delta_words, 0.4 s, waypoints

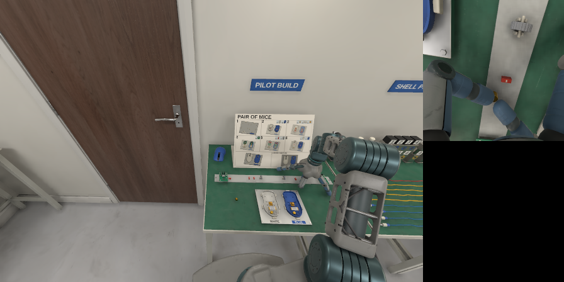R 471 708 505, 0 100 0, 61 0 79, 6, tips 0 -12 127, 124 0 138, 0 13 127, -124 0 138. Base. Camera 707, 0 64 76, 100 0 0

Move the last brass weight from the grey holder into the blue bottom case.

R up 1 close 5t500501500i498500502m500497499r501500502 B500500500
